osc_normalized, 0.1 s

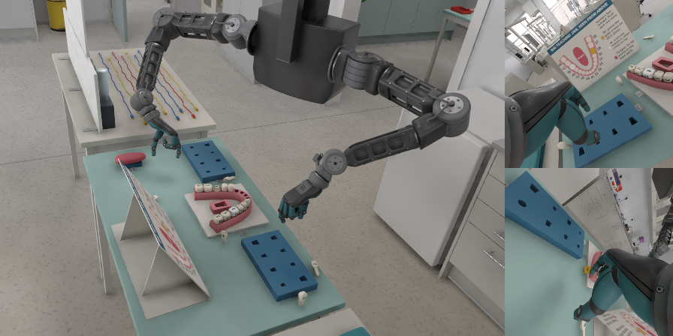R 348 -325 113, 39 26 -88, -56 83 -1, 52, tips 15 1 125, 15 92 125, 6 43 74, -10 41 66. L 413 272 172, 0 0 -100, -87 49 0, 28, tips 15 -17 124, 15 -77 125, 6 -43 74, -10 -40 66. Base. Camera 1443 750 1082, -71 -44 -55, -58 81 9

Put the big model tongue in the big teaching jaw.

[0.031, -0.152, -0.001, 0.002, -0.004, -0.245, -0.08, 0.000, 0.000, 0.000, 0.000, 0.000, 0.000, 0.000, 0.000, 0.000, 0.000, 0.000, 0.000, 0.000, 0.000, 0.000, 0.000, 0.000, 0.000, 0.41, 0.000, 0.000, 0.000, 0.000, 0.000, 0.000, 0.000, 0.000, 0.000, 0.000, 0.000, 0.000, 0.000, 0.000, 0.000]
